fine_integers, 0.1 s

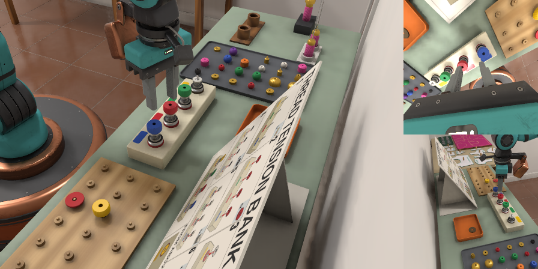R 645 127 115, 0 -1 -100, -1 -100 1, 39. Camera 1079 -226 536, -50 54 -68, 72 70 2
64468,12746,11538,31355,-228,10,3895

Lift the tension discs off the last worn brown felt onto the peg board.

62254,19122,11713,31407,1417,0,3895
